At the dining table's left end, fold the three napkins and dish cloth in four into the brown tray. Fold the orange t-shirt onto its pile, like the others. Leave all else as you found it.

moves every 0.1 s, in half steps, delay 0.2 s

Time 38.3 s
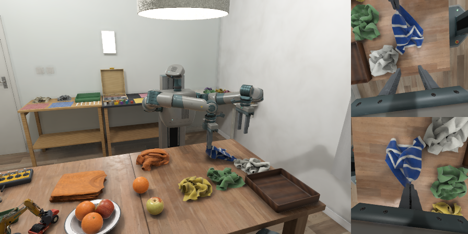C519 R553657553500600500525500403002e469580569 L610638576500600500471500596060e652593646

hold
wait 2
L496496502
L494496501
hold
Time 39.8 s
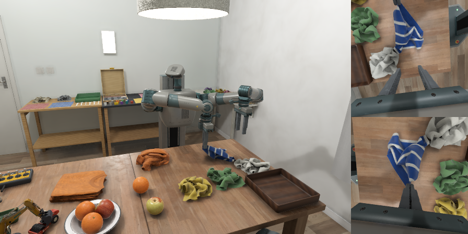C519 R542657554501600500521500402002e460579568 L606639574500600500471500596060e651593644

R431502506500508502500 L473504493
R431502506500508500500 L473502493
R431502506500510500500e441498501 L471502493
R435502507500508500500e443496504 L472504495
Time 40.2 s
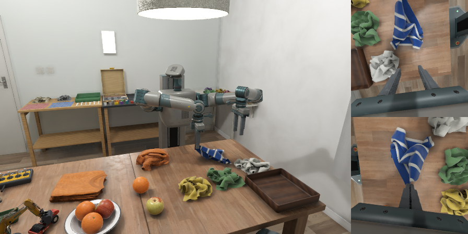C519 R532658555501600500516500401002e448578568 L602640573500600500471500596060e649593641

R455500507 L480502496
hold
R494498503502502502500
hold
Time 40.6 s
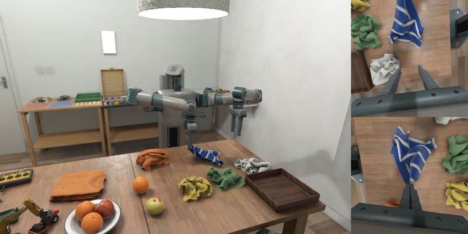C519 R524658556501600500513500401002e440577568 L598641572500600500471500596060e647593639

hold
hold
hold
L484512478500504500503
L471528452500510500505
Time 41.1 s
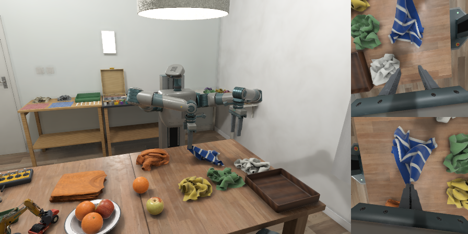C519 R524658556500600501512501401002e440577568 L598641572500600500471500596060e647593639

R498500500 L459540435500514498500
L458542431500514498500
L458540431498514500500e448518440
L458540431498514500505e446516444
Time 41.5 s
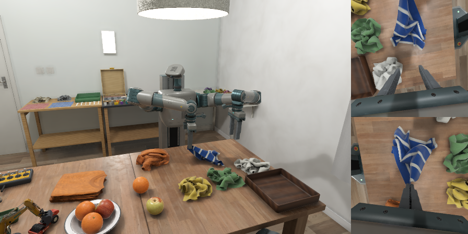C519 R524658556500600501512501401002e440577568 L594646564500600501477499597065e640595630

L459538431498514500500
L461536435498514500500
L471526454
hold
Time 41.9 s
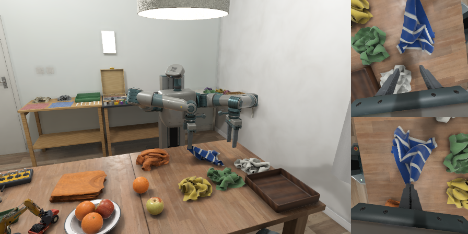C519 R523658556500600501512501401002e440578568 L585654550500600501486499599070e631598621

hold
hold
hold
hold
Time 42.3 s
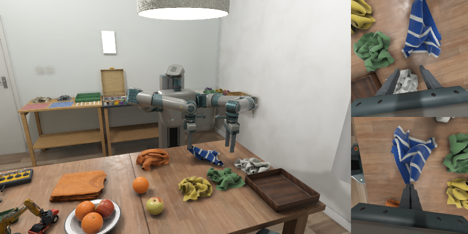C519 R523658556500600501512501401002e440578568 L584656547500600500488500599070e628599619

hold
L500498502
L502498502
hold
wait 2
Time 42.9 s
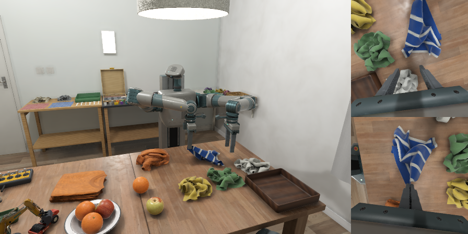C519 R523658556500600501512501401002e440578568 L584656547500600500488500599070e629599619

L492500499500516500496
L484502496500532500491
L481506494500544500500
L481508494500546500496
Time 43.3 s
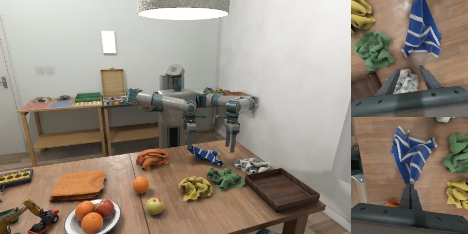C519 R523658556500600501512501401002e440578568 L583656547500600500493500600061e628600618

L481510494500546500500
L481512494500546500495
L483512494500548500500e485506488
L485514494500548500496
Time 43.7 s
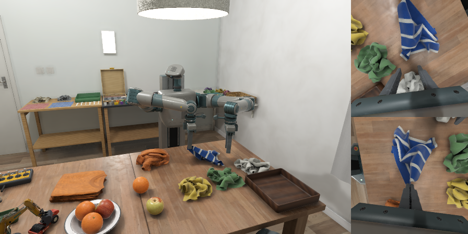C519 R523658556500600501512501401002e440578568 L580658545500600500521500598052e626602616

L484516496498546500500
L486518496498546500495
L486520496500546500500
L488520497500546500496
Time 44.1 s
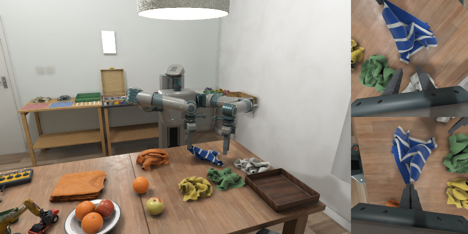C519 R523658556500600501512501401002e440577568 L577661544500600500548500588043e624603615

L488522499500546500500
L492522499500546500495
L492522499500548500500
L494524499500546500496
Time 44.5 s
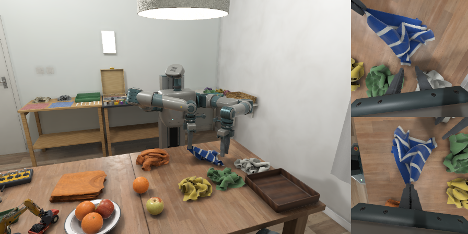C519 R523658556500600501512501401002e440577568 L575665543500600500573500568034e623606613

L494524499500546500500e494514495
L496524500500544500500e496514498
L496526502500532500500e496512498
L498528502e500518500
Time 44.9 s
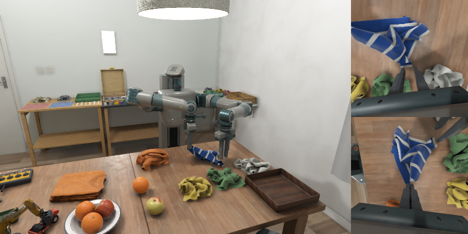C519 R523658556500600501512501401002e440577568 L574669543500600500588500548030e622608613

L498532502
L500536502
L500540502
L500538502
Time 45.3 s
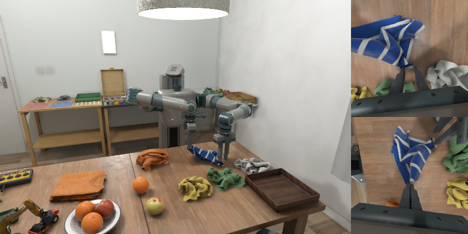C519 R523658556500600501512501401002e440577568 L574675543500600500592500538030e622611612

L500526502
hold
hold
hold
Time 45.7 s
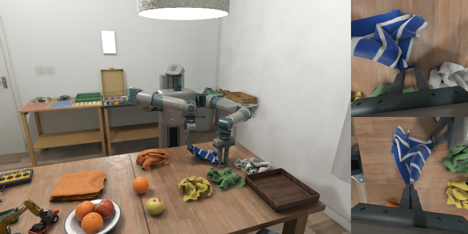C519 R523658556500600501512501401002e440577568 L574681543500600501592500538030e622615612

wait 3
L500500502
L500504502498500500494
L500506502
L500506502
L500506502
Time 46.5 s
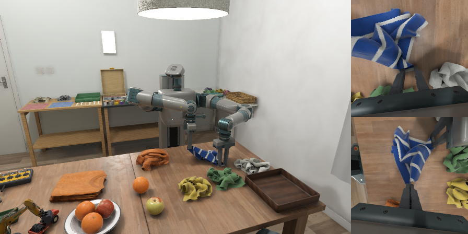C519 R523658556500600501512501401002e440577568 L574681543500600500592500538024e623615613

L500506502500500500494
hold
hold
hold
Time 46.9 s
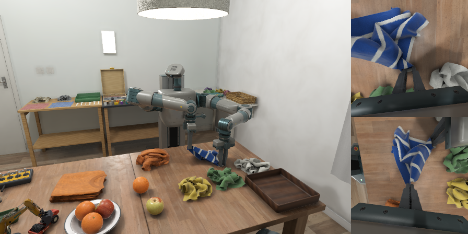C519 R523658556500600501512501401002e440577568 L574682543500600499592500538018e623615613

L502504502502500498494
hold
L502504502500500498496
hold
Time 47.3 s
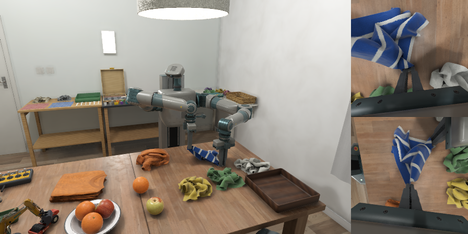C519 R523658556500600501512501401002e440577568 L574682543500600500592500538012e623615612

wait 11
L502506502
hold
L502504502
hold
hold
hold
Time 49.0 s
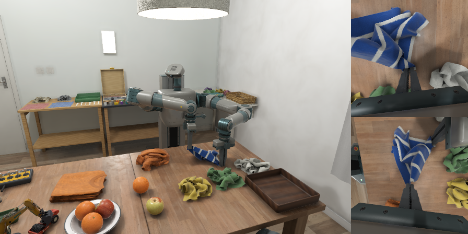C519 R523658556500600501512501401002e440577568 L573682543500600500592500538006e623615613

hold
hold
hold
L502506502
hold
L502504502
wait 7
L502506502
hold
L502504502
hold
hold
hold
hold
hold
hold
L502506502
hold
L502504502
hold
hold
hold
hold
hold
hold
L502506502500500500495
hold
L502504504
hold
hold
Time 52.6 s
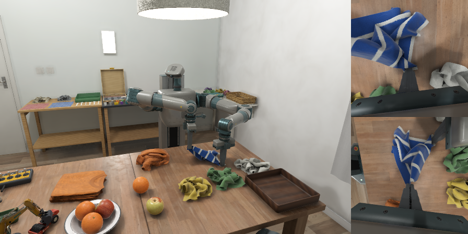C519 R523658556500600501512501401002e440577568 L573682543500600499592501538000e623616613

L502506502
hold
L502504502
hold
hold
L502506504
hold
hold
L502504502
hold
hold
L502506504
hold
hold
L502504502
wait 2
L502506504
hold
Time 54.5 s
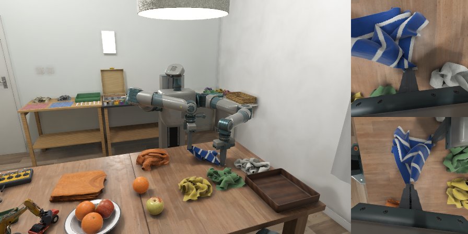C519 R523658556500600501512501401002e440577568 L573682543500600499592501538000e623616613

hold
L502504502
hold
L502506502
hold
hold
L502504504
hold
hold
L502506502
hold
L502504502
hold
hold
L502506504
hold
hold
L502504502
hold
hold
L502506502
hold
hold
L502504504
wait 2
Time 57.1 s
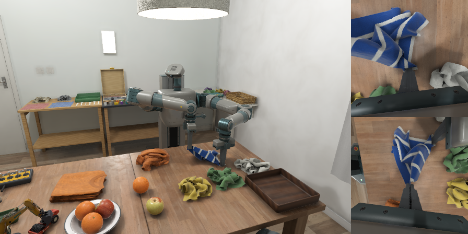C519 R523658556500600501512501401002e440577568 L573682543500600499592501538000e623616613

L502506502
hold
L502504502
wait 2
L502494504
L504482504500500498525
L504476502
L504474502500500500535
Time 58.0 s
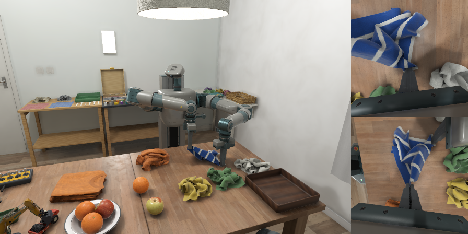C519 R523659556500600501512501401002e440577568 L574681543500600500592500538015e623615613

L504478502
L506484505
L504490502
R500498502 L502494502
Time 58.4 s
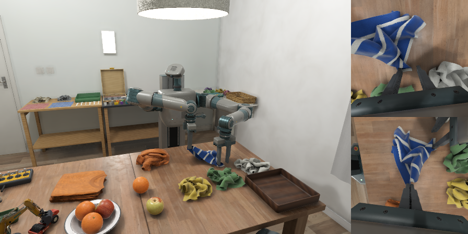C519 R523658556500600501512501401002e440577568 L575677543500600500592500538050e623613613

L500496502
hold
hold
R508488505 L515472508500486500500
R513478506 L528446515500472500500
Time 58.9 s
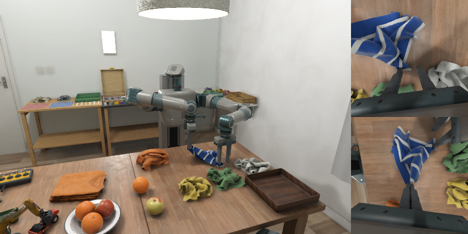C519 R523658556500600501512501401002e440577568 L575677543500600500592500538050e623613613

R519470508 L540432521500462500500
R521468508498500500500 L541440525500460500503
R521470510 L543456525500458500500
R521472510500498500500 L543470525500458500507
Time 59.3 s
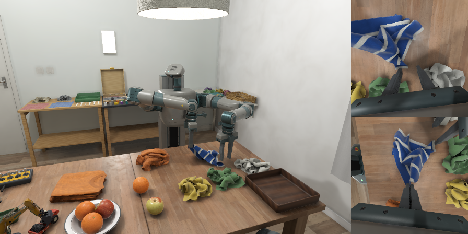C519 R526654557500600500512500401002e443575569 L581668546500600500583500555050e628609617

R519472510500496500500 L545480527500458500500
R519472508500494498500 L543482529500460500503
R519472508500494498500 L543482533500460500500e531488530
R519472510500494500500 L542482535500460500503
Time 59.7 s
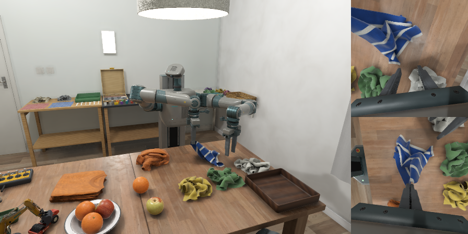C519 R530649558500600500514500401002e446573569 L589663550500600500566501575060e634607622

R519474510 L542484537502458500500
R521472508498496500500e525486507 L542486537502458500504
R521474508498496500500e523486507 L542488539500460500500
R519474510500494500500e524488505 L542488541500460498503
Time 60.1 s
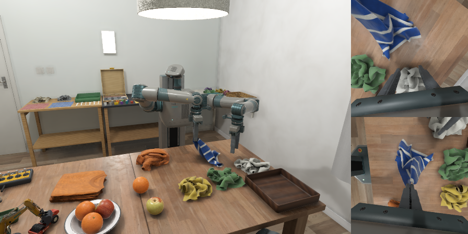C519 R534645559500600500517500401002e449571571 L597661556500600500545500589067e641605628

R519476510500494500500 L541490543500460500500
R519476510500494500500 L541490545502460500503
R519476510 L541492547502460500500
R519476510500496500500 L541492547500460500504
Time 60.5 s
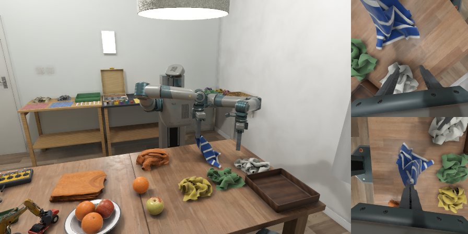C519 R537641561500600500520500402002e453569572 L603659562500600499525501597073e647604636

R517476510500494498500 L541494549500458500500
R517478510 L541494551500458500503
R517478512498494500500 L540494555500458500500
R517480510 L538496553500462500500
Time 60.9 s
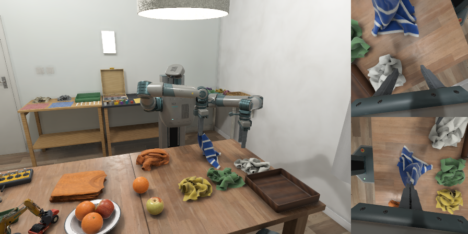C519 R541637562501600500523500403002e456567573 L612658571500600500497500600080e654605645

R511486507500496500500 L526498537502474500500
L512498519
hold
L498498502500500498500
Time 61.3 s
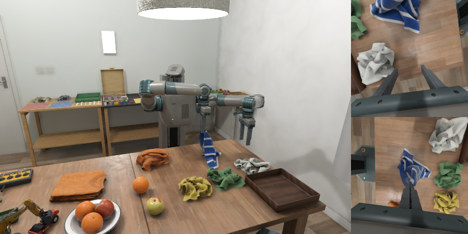C519 R544634564500600499525499403002e459566573 L617658578500600500480500598080e658605652

hold
hold
hold
R498496502
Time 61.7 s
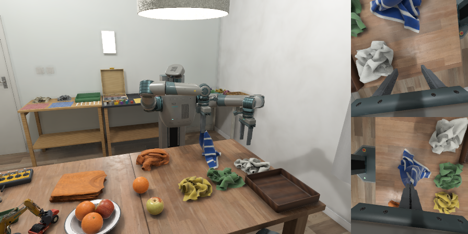C519 R544634564500600500526500403002e458566573 L617658578500600500479500598080e658605652

R498490502e504490502 L496490500e496488496
R498478502e504478502 L496476502e496476496
R498462502e504464500 L498460502e498462496
R498448502e502454498 L498446502e498452496
